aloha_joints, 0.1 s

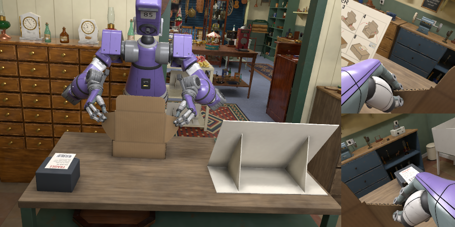R joints 50 37 -21 121 25 -75 96, 570 -155 171, 42 64 -64, 77 -62 -11, 0, tips 13 44 123, 23 55 125, 6 59 124, -10 43 56. L joints 54 38 -27 118 27 -73 98, 576 136 170, 39 -66 -64, -80 -59 11, 0, tips 13 -45 123, 23 -56 125, 7 -59 125, -10 -43 56. Torso joints 447. Base. Camera 1776 22 630, -94 7 -33, 5 100 7
[0.950, 0.662, -0.471, 2.065, 0.477, -1.267, 1.703, 0.00, 0.013, -0.045, 0.123, 0.023, -0.056, 0.125, 0.007, -0.059, 0.125, -0.010, -0.043, 0.056, 0.877, 0.642, -0.375, 2.105, 0.445, -1.308, 1.677, 0.00, 0.013, 0.044, 0.123, 0.023, 0.055, 0.125, 0.006, 0.059, 0.124, -0.010, 0.043, 0.056, 0.447, 0.000, 0.000, 0.000]

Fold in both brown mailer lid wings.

[0.958, 0.647, -0.478, 2.064, 0.474, -1.283, 1.708, 0.00, 0.017, -0.058, 0.118, 0.022, -0.048, 0.122, 0.006, -0.050, 0.121, -0.010, -0.042, 0.056, 0.885, 0.629, -0.384, 2.105, 0.439, -1.317, 1.684, 0.00, 0.017, 0.055, 0.119, 0.022, 0.046, 0.122, 0.006, 0.051, 0.121, -0.010, 0.043, 0.056, 0.446, 0.000, 0.000, 0.000]
